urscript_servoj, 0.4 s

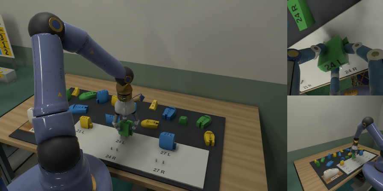R joints -41 33 -54 123 42 44 110, 434 -20 89, 1 3 -100, -88 -48 -2, 37, tips 0 -28 146, 23 13 146, -22 13 146. Torso joints 564. Base. Camera -283 -368 731, 80 29 -52, 34 -94 0
servoj([-0.7179, 0.5714, -0.9479, 2.1531, 0.7289, 0.7703, 1.9230])
rq_move(188)
set_thumb([0.000, -0.028, 0.146])
set_index([0.023, 0.013, 0.146])
set_middle([-0.022, 0.013, 0.146])
set_torso([0.564])
set_base([0.000, 0.000, 0.0000])

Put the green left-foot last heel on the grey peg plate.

servoj([-0.7176, 0.6037, -0.9194, 2.1275, 0.7520, 0.7594, 1.9320])
rq_move(214)
set_thumb([0.000, -0.021, 0.144])
set_index([0.017, 0.009, 0.143])
set_middle([-0.014, 0.007, 0.143])
